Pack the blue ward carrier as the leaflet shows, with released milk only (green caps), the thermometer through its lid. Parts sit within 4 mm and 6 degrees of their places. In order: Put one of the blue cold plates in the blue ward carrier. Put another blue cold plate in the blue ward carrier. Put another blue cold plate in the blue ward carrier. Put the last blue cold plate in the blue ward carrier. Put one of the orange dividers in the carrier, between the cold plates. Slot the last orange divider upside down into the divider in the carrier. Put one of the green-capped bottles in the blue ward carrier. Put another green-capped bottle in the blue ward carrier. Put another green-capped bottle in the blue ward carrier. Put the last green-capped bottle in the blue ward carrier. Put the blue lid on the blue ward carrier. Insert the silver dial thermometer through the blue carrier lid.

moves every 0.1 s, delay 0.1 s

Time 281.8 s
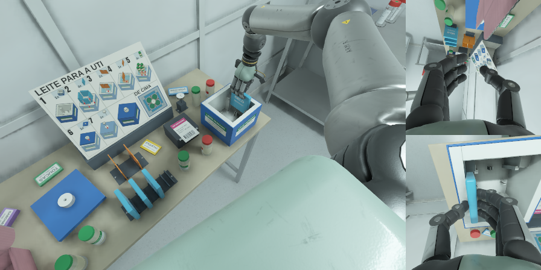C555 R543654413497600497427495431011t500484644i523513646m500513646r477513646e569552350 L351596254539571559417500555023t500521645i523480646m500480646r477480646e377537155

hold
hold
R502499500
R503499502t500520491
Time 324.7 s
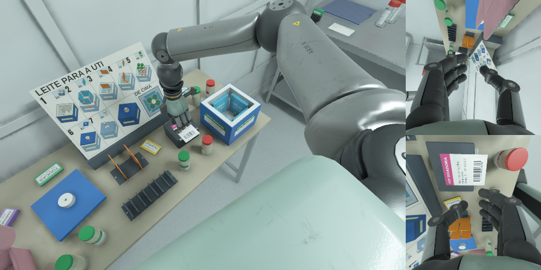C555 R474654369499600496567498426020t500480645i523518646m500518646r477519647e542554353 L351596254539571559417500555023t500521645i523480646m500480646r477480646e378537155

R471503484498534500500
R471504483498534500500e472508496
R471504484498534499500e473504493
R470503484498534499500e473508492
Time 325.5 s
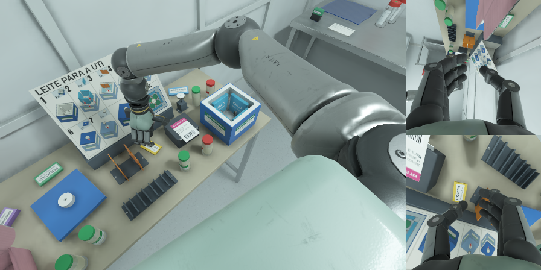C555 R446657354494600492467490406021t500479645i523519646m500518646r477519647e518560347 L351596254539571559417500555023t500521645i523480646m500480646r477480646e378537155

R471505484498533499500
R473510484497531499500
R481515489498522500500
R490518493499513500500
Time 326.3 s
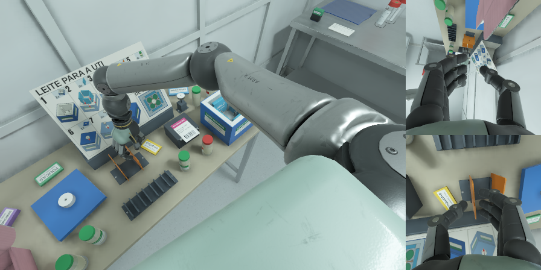C555 R433665348492599491427488432021t500479645i523519646m500518646r477519647e507569341 L352596254539571559417500555023t500521645i523480646m500480646r477480646e378537155

R500500499
R498504501501500501500
R495509502
R496513500501500501500
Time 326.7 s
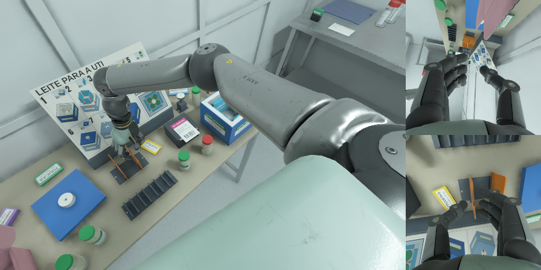C555 R432667348491599492427488432021t500479645i523519646m500518646r477519647e507569340 L351596254539571559417500555023t500521645i523480646m500480646r477480646e378537155

R499515499
R501515498
R501513498
R501507499
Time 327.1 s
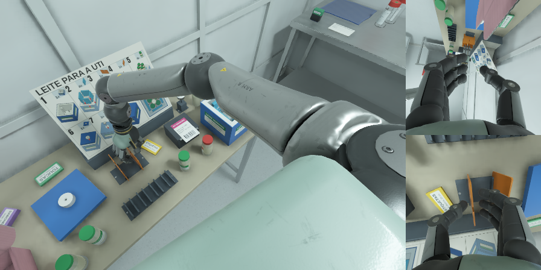C555 R431673348490599493427488432021t500479645i523519646m500518646r477519647e505573338 L352596254539571559417500555023t500521645i523480646m500480646r477480646e378537155

hold
hold
Rt500502500i500499500m500499500r500498500
Rt500505500i500496500m500496500r500495500
Rt500505500r500495500
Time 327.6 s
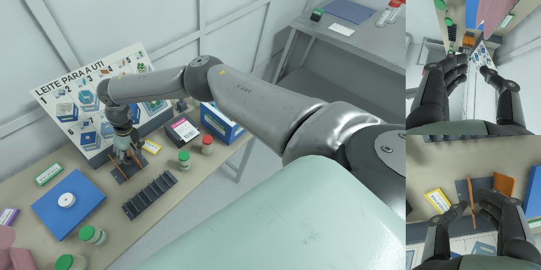C555 R430675348490599493427488432020t500480645i523518646m500518646r477518647e504574337 L352596254539571559417500555023t500521645i523480646m500480646r477480646e378537155

Rt500505500i500495500m500496500r500495500
Rt500505500i500495500m500496500r500495500
Rt500505500i500495500m500496500r500495500
Rt500505500i500495500m500496500r500495500
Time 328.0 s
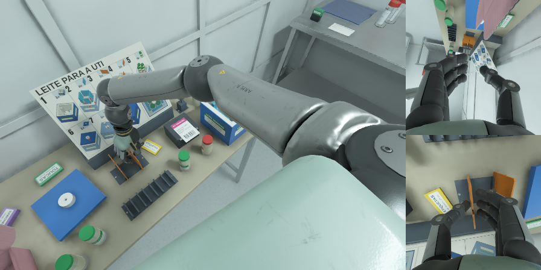C555 R430675348490599493427488432009t500486645i523513646m500513646r477512647e504574337 L352596254539571559417500555023t500521645i523480646m500480646r477480646e378537155

Rt500505500i500495500m500496500r500495500
Rt500505500i500495500m500496500r500495500
Rt500505500i500495500m500496500r500495500
Rt500500499i500500499m500496501r500499500
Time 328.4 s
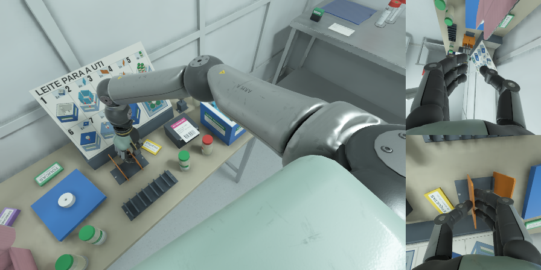C555 R430675348490599493427488432001t500490645i523508647m500509646r477508647e504574337 L352596254539571559417500555023t500521645i523480646m500480646r477480646e378537155

Rt500503499i500498499m500501500r500498499
Rt500510495i500495498m500497498r500494497
Rt500518491i500491496m500493496r500490495
R502497499t500522488i500488495m500490495r500488494
R501488499
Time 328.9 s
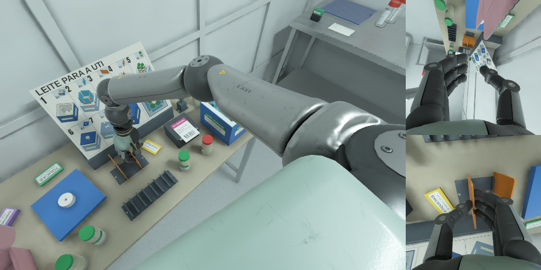C555 R430675348490599493427488432000t500491645i523507647m500507646r477507647e504574337 L352596254539571559417500555023t500521645i523480646m500480646r477480646e378537155

R501476500
R501463500t500520489r500488495
R502453500e504472509
R501447500e502461508
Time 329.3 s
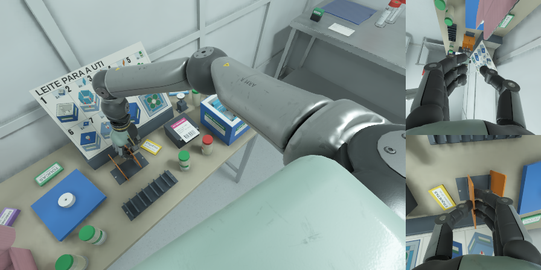C555 R430666348490599493427488432000t500492645i523507647m500507646r477506647e506569340 L352596254539571559417500555023t500521645i523480646m500480646r477480646e378537155

R501446499e499452505
R501445500e499450503
R502449500e501460501
R502460499e500469498
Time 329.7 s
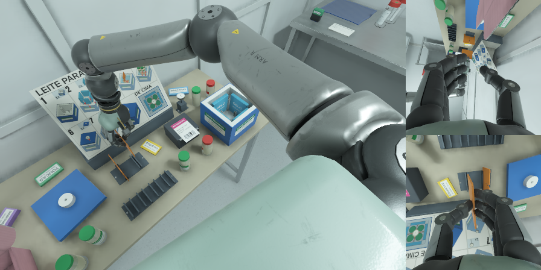C555 R430643348490599493427488432000t500492645i523507646m500507646r477506647e508550343 L351596254539571559417500555023t500521645i523480646m500480646r477480646e378537155

R502471499e497476496
R502486499e498487497
hold
hold
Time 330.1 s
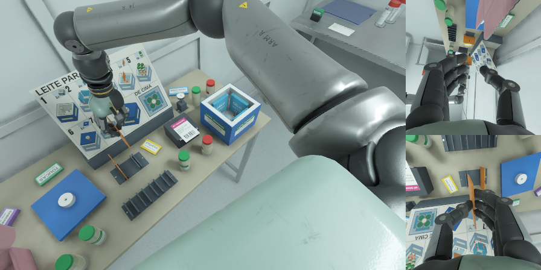C555 R430630348490599493427488432000t500492645i523507646m500507646r477506647e509539343 L352596254539571559417500555023t500521645i523480646m500480646r477480646e378537155

R502500500
hold
hold
hold
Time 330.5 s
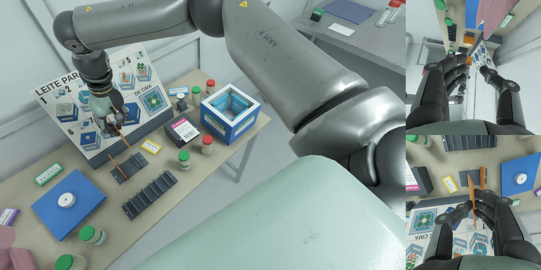C555 R430630348490599493427488432000t500492645i523507646m500507646r477506647e509539343 L352596254539571559417500555023t500521645i523480646m500480646r477480646e378537155

R503499500
hold
hold
hold
B503499497
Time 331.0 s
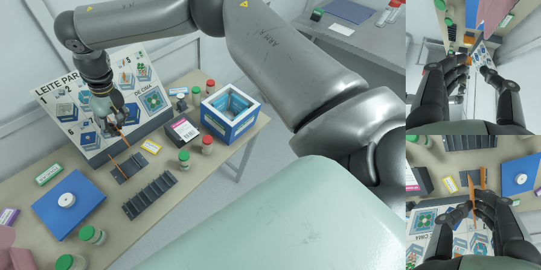C555 R431630348490599493427488432000t500492645i523507646m500507646r477506647e509539343 L352596254539571559417500555023t500521645i523480646m500480646r477480646e378537155

B511497490
B522493481
R501502504 B533490472
B541487464
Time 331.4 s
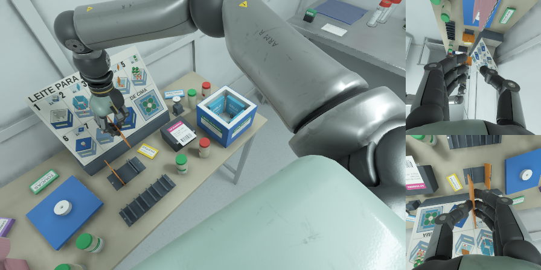C555 R430629349490599494427488432000t500492645i523507646m500507646r477506647e508540344 L351596255539570559417500555024t500521645i523480646m500480646r477480646e379537155

B545486461
B545485460
B540487464
B533489470
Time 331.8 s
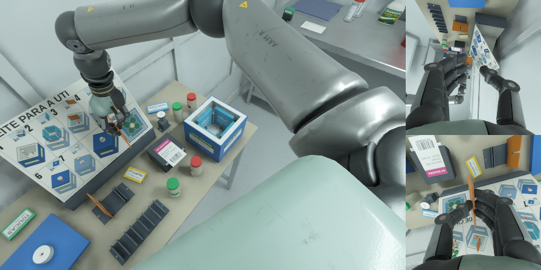C555 R431631348491599492427488432000t500492645i523507646m500507646r477506647e509539339 L352596254539571558417501555024t500521645i523480646m500480646r477480646e380537150

B524492478
B513496487
hold
hold
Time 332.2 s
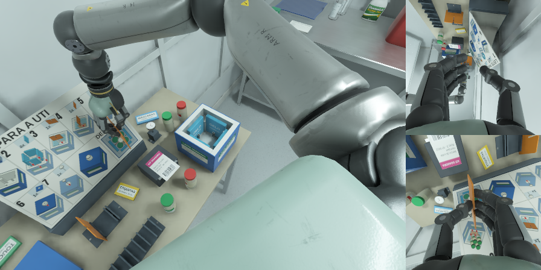C555 R431630346490599492427488432000t500492645i523507646m500507646r477506647e509539341 L352596252539571559417500555024t500521645i523480646m500480646r477480646e379536152

hold
hold
hold
hold
